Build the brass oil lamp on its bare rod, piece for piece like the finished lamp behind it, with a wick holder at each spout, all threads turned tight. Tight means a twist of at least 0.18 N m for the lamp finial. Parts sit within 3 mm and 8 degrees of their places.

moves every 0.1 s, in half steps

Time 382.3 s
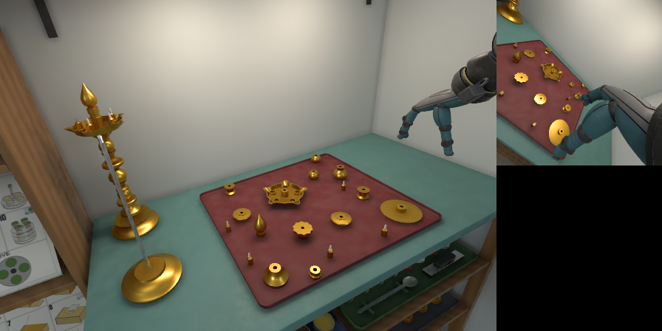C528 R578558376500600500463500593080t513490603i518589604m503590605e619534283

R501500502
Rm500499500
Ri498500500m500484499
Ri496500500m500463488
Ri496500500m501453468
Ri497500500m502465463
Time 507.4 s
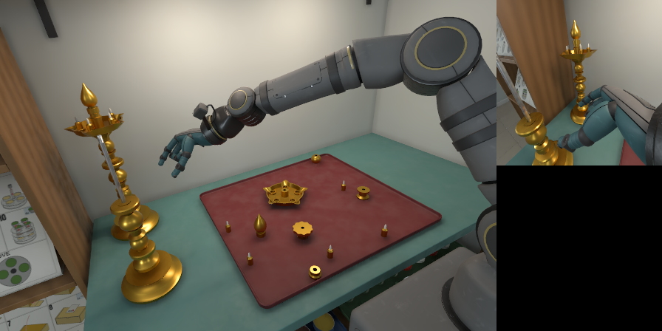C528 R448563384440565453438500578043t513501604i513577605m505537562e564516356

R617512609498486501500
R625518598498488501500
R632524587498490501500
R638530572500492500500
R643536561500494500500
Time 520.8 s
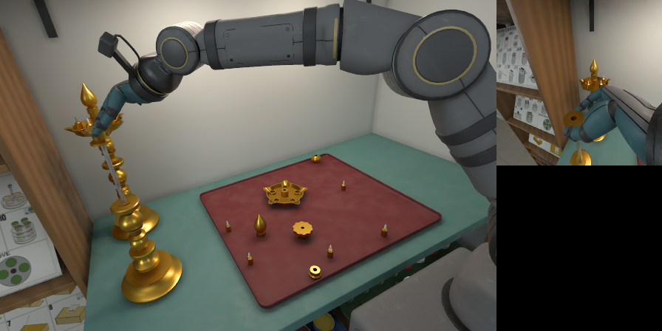C528 R427531363432564466455499589019t513517605i513559605m505538553e548512335

R500498500
hold
R500500500
R502500499
R504500500
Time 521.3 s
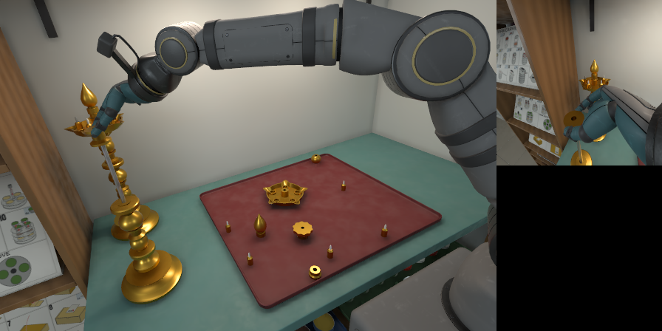C528 R427531363432564466455499589019t512517605i512559605m505538553e547512335

R505500504
hold
R501500506
hold
R498500501
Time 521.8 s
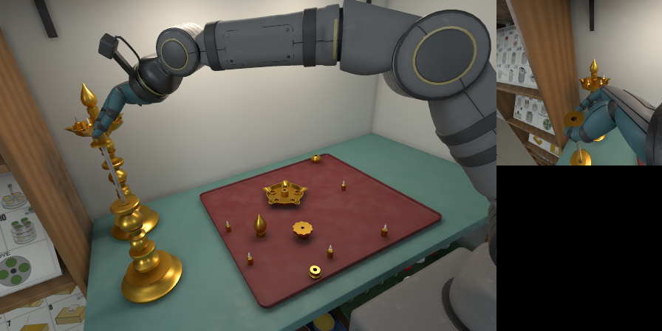C528 R427532363432564466455499589019t512517605i512559605m505538553e547512335

R500500500
R503502501
R504504503
hold
hold
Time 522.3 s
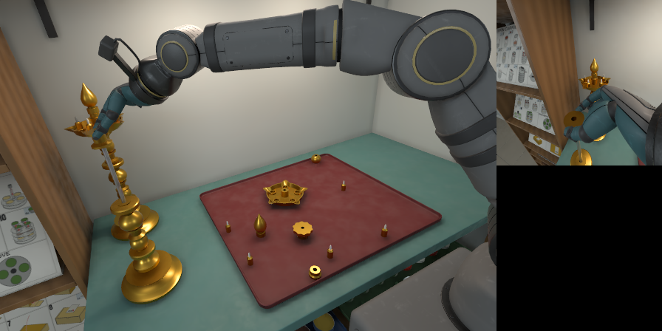C528 R427532363432564466455499589019t512517605i512559605m505538553e548512335

hold
R501530502
R501564502
R501604502
R504628503
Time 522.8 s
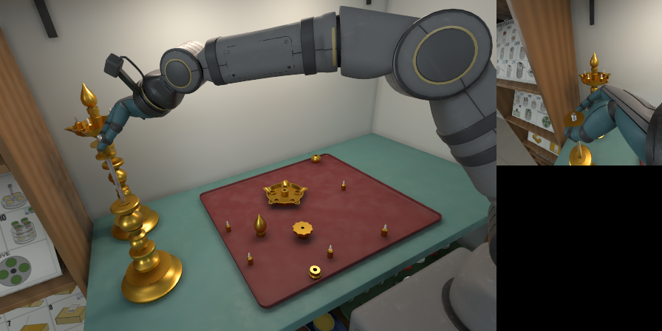C528 R427540363432564466455499589019t512517605i512559605m505538553e548512335

R503630501
R503618501
R503590501
R503564501
R504538503
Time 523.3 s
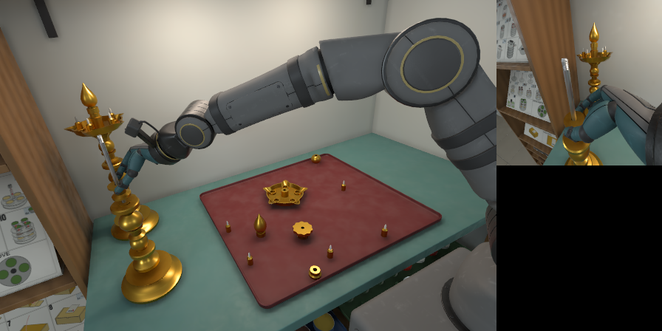C528 R427561363432564466455499589019t512517605i512559605m505538553e545514335

hold
hold
hold
R501500502
hold
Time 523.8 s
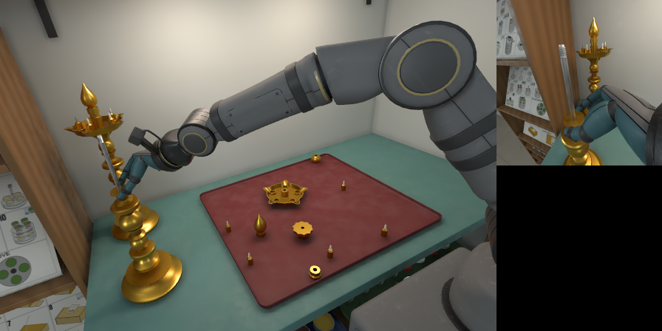C528 R427563363432564466455499589019t512517605i512559605m505538553e545514335

Rt501510498i501492499
Rt500503500i500497500
Rt500499500i500501500
Rt500498500
Rt500498500i500501500
Rt500498500i500502500
Rt500495500i500506500m500500501
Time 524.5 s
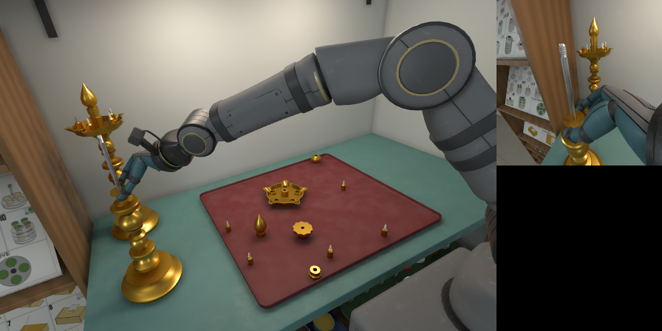C528 R427563363432564466455499589022t512514605i512561605m505538553e545514335

Rt500492500i500510500m500499505
Rm500500505
Rm500500505
Rm500500505
hold
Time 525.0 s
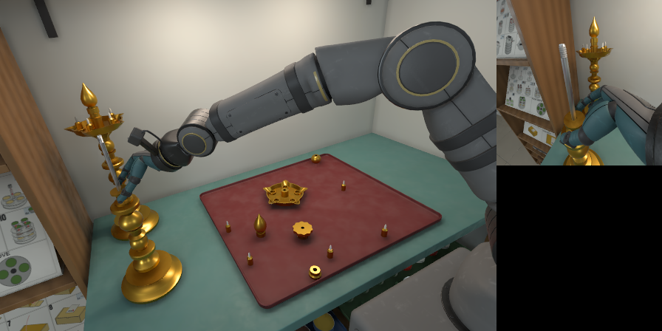C528 R427563363432564466455499589035t512507605i512571605m505537560e545514335

hold
hold
R504496503
R516480509
R532460521
R554448541500504500500
